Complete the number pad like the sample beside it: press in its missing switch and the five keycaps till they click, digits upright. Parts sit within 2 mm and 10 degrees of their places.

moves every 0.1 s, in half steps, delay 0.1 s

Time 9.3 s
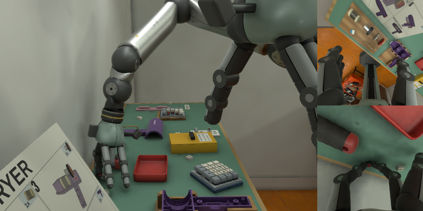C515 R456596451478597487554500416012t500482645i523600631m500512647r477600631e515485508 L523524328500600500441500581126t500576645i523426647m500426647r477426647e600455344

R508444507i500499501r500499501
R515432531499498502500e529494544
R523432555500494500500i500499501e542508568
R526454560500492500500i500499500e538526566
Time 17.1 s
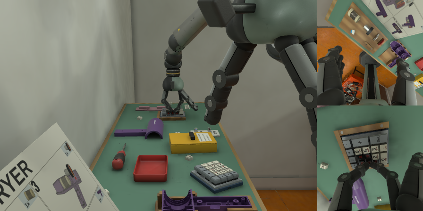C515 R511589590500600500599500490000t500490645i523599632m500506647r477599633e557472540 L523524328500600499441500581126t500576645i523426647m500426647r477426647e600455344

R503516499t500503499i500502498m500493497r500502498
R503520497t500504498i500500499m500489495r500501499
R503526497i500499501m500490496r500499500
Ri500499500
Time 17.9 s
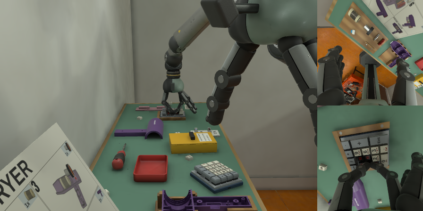C515 R511590590499600501599501489000t500491644i523596634m500506646r477593637e556474541 L524524328499600500441500581126t500576645i523426647m500426647r477426647e599455344

R501504498t500500499i500499501m500497498
R501484496t500491501i500506496m500508500r500504497
R501462492t500485501i500509493m500516500r500504497
R500444483t500485501i500508493m500517501r500504497
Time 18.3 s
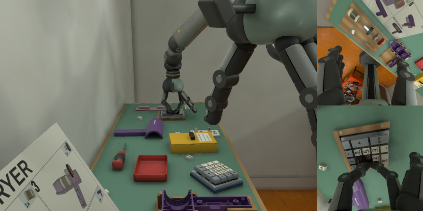C515 R511590590500600500599500490000t500490644i523594636m500506646r477596635e557473540 L523524329500600499441500581126t500576645i523426647m500426647r477426647e599455344

R492444451500502500500t500490500r500504496
R480452419500506500500r500504496
R471470395500510500500r500504496e510466478
R466484380500512500500i500501500e506474483
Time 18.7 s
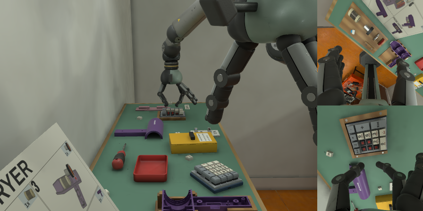C515 R508579580500600500599500487028t500476645i523602629m500522647r477600632e559463535 L524524328499600500441500581126t500576645i523426647m500426647r477426647e600455343

R463494375498514499500e498484487
R465496377498518499500
R463498375500518500500
R463496375500518500500
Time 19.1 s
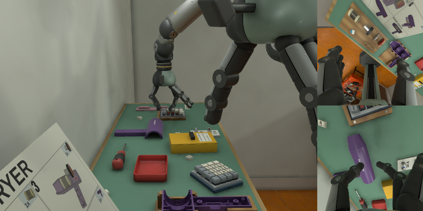C515 R500577554500600500597500477029t500476645i523603629m500523647r477602629e560458531 L523524328500600499441500581126t500576645i523426647m500426647r477426647e600455344

R465498375498518499500
R467498376498518499500
R467498378500518500500
R465498377500518500500
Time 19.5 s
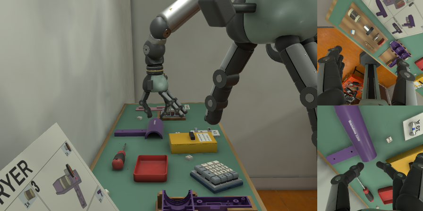C515 R492577526500600500593500463030t500475645i523603629m500523647r477603629e555459530 L523524328500600499441500581126t500576645i523426647m500426647r477426647e600455344

R464498373497518501500
R465498375499518502500
R465496377500518500500
R463496377498518499500e425520448
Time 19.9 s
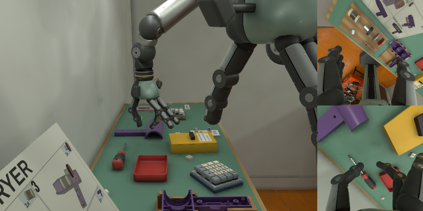C515 R483577499500600501587500451030t500475645i523603629m500523647r477603629e543465526 L523524328499600499441500581126t500576645i523426647m500426647r477426647e600455344

R462496372497518501500e426510432
R465496375499518502500
R465496377499518502500
R463496375497516501500
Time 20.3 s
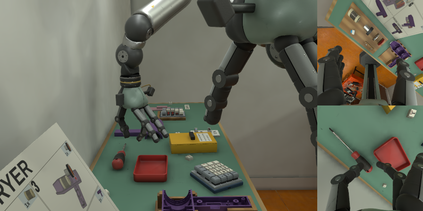C515 R475577472500600501579500439030t500475645i523603629m500523647r477603629e528467512 L523524328500600499441500581126t500576645i523426647m500426647r477426647e600455343

R464500373497516501500
R465506377497518501500e451518398
R471518390498516499500e453534409
R476530407498514499500e459538418
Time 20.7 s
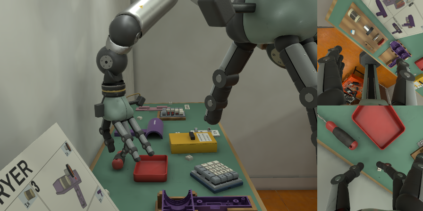C515 R466578445500600501570500429030t500475645i523603629m500523647r477603629e516468491 L523524328499600499441500581126t500576645i523426647m500426647r477426647e600455344

R483542435499512502500e469536436
R491546461499510502500
R497538484499508502500
R501522496
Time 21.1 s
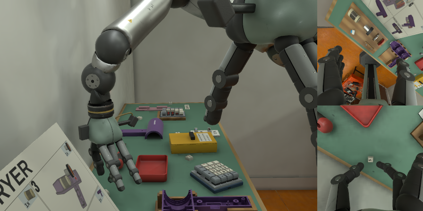C515 R462586430501600501564500423030t500475645i523603629m500523647r477603629e509476477 L523524328499600499441500581126t500576645i523426647m500426647r477426647e600455343

R502510501497502501500
hold
hold
hold
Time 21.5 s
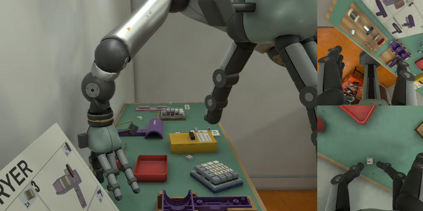C515 R462591429500600500561500421030t500475645i523603629m500523647r477603629e508478477 L523524328499600499441500581126t500576645i523426647m500426647r477426647e600455344

hold
R500510500500508500500t500503500m500496500
R500520500500514500500t500505500m500494500
R501522498500512500500
R501518498t500505500m500494500
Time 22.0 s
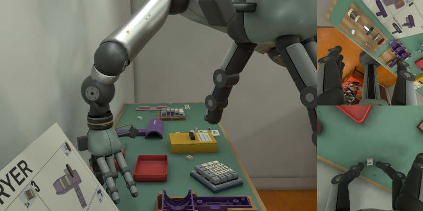C515 R461594429500600500557500418025t500477645i523603629m500520647r477603629e507480476 L523524328499600499441500581126t500576645i523426647m500426647r477426647e600455344

R503512499t500505500m500494500
R502506501t500505500m500494500
R504504501t500505500m500494500
Rt500501500m500498499
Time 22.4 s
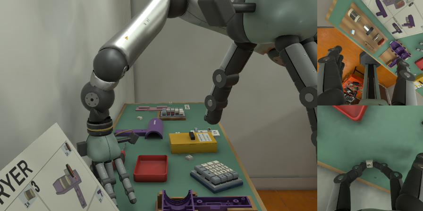C515 R461596429500600500555500417014t500482645i523603629m500514647r477603629e507481476 L523524328499600499441500581126t500576645i523426647m500426647r477426647e600455344

Ri500499501m500497498r500498502
Ri500498502r500497503
Rm500497499
Ri500498502r500497503
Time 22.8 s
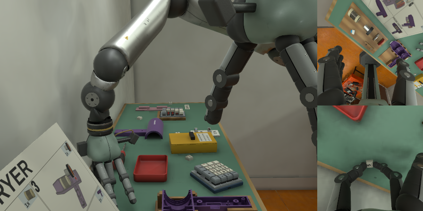C515 R461596429500600500555500417013t500483645i523602630m500514647r477601630e507481476 L523524328499600499441500581126t500576645i523426647m500426647r477426647e600455344

R504502501
R504494501
R504484501r500500499
R504464501
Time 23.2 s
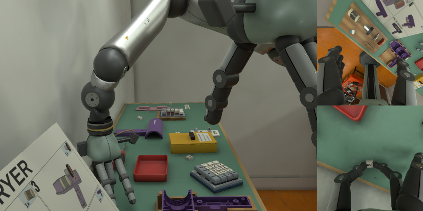C515 R461596429500600500555500417013t500483645i523600631m500514647r477599632e507481476 L523524328500600500441500581126t500576645i523426647m500426647r477426647e600455344

R506446508
R513432530502498501500
R521428556502494501500
R528444584500490500500
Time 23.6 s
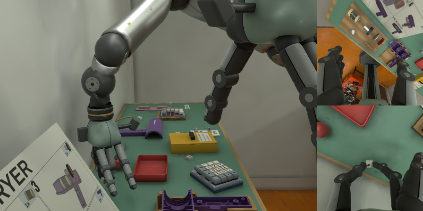C515 R462588431500600500555500417013t500482645i523600632m500513647r477596635e510475480 L523524328500600500441500581126t500576645i523426647m500426647r477426647e600455344

R532462609500486500500
R536482621500484500500
R539492620500482500500
R539496618502480501500
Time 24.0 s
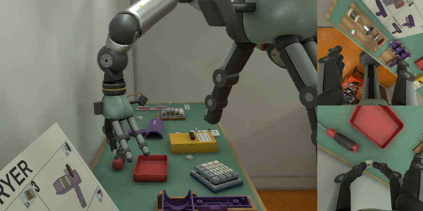C515 R468577454500600499563500423013t500482645i523600632m500513647r477595635e518471501 L523524328500600500441500581126t500576645i523426647m500426647r477426647e600455344

R537498617503480499500
R537498617503480499500
R536498614502482501500
R537498617502482501500
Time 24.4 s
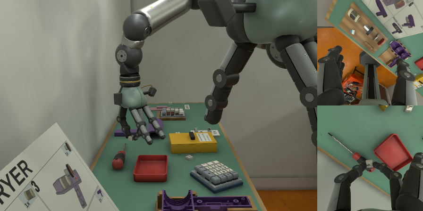C515 R476577479500600499575499433013t500482645i523600632m500513647r477595635e530475523 L523524328500600500441500581126t500576645i523426647m500426647r477426647e600455343

R538498621502480501500e566478540
R537496619502480501500e564462523
R538496621502482501500
R538498621502482501500
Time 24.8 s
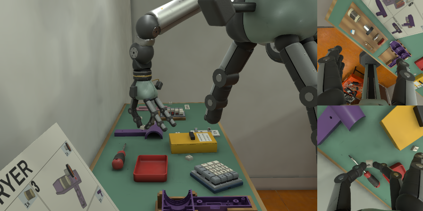C515 R484577505500600499584500445013t500482645i523600632m500513647r477595635e546472534 L523524328499600500441500581126t500576645i523426647m500426647r477426647e600455343

R538498621502480501500
R538498621503480499500
R537498617502480501500
R537498619500480500500
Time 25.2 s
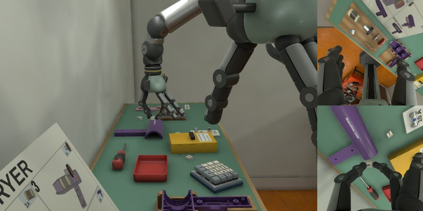C515 R492577531500600500591500458013t500482645i523600632m500513647r477595635e558466536 L523524328499600500441500581126t500576645i523426647m500426647r477426647e600455343

R539498618500480500500
R537500617502480501500
R537500619502480501500
R539500620500480500500
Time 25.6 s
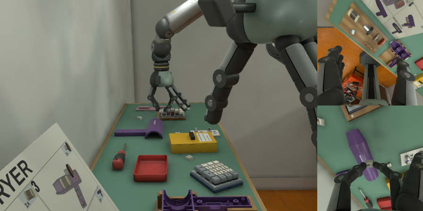C515 R499577554500600500595500470013t500482645i523600632m500513647r477595635e563464537 L523524328499600500441500581126t500576645i523426647m500426647r477426647e600455343

R538502615500482500500
R536506610502482501500
R531512598502482501500
R523522574502486501500
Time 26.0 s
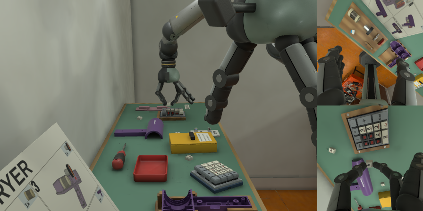C515 R507578582500600499599500486013t500482645i523600632m500513647r477595635e562467538 L523524328499600500441500581126t500576645i523426647m500426647r477426647e600455343

R518530551502488501500
R512528527502492501500
R506520508502496501500
R503512499
